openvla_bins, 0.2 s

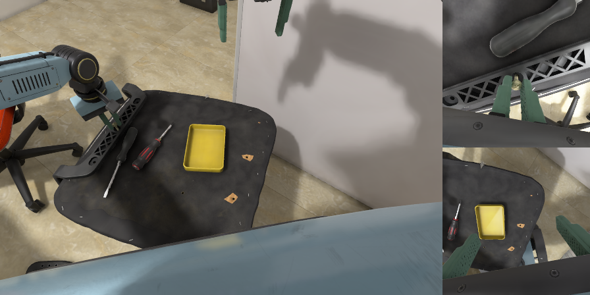R 63 -242 465, 0 53 85, 98 -15 9, 110. L -320 -73 664, -1 52 85, -79 52 -33, 14. Camera 1110, 0 -53 -85

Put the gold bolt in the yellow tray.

128 128 128 128 128 128 255 128 128 128 128 84 54 0
